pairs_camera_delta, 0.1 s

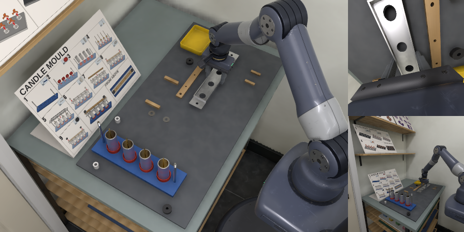R 157 -147 1472, -1 56 83, -85 -44 29, 52. Base. Camera 1166, 1 -56 -83

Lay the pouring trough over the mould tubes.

position x=-4 y=-8 z=-23 rotation rx=+0.0 ry=-0.9 rz=-1.5 grip=-10 | base forward=+0 left=+0 turn_left=+0.0
